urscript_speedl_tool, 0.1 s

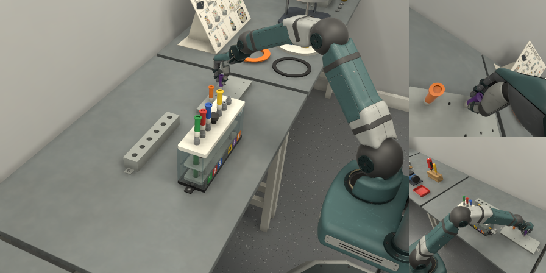R 77 876 1466, -3 100 4, -55 -5 83, 11, tips 15 31 125, 24 56 126, 7 60 126. Base. Camera 938, 1 62 79, 100 -2 0

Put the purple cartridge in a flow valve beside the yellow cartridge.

speedl(in_tool([0.000, 0.000, 0.000, 0.00, 0.00, 0.00]), a=5)
rq_move(255)
set_thumb([0.004, 0.042, -0.009])
set_index([-0.004, -0.012, 0.001])
set_middle([-0.004, -0.014, -0.006])
set_base([0.000, 0.000, 0.00])
